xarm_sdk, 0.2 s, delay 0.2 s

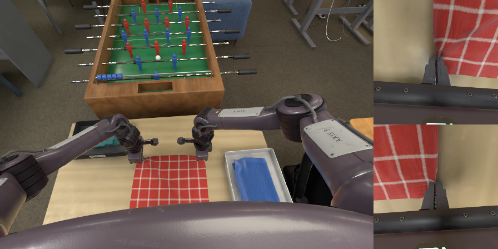R 437 -91 13, -4 0 -100, 100 -3 -4, 2. L 446 186 13, -3 0 -100, -100 3 3, 2. Base. Camera 124 -5 814, 52 -4 -85, -7 -100 0
right.set_servo_cartesian([436.5, -90.6, 13.0, -178.0, -0.1, 88.0])
right.set_gripper_position(13)
left.set_servo_cartesian([446.5, 185.6, 13.1, 178.3, -0.2, -91.9])
left.set_gripper_position(15)
base.move(0.0, 0.0, 0.0)

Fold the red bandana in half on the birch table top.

right.set_servo_cartesian([430.0, -91.6, 17.7, -177.8, 0.1, 88.0])
right.set_gripper_position(0)
left.set_servo_cartesian([439.4, 187.6, 17.6, 177.9, 0.0, -91.8])
left.set_gripper_position(32)
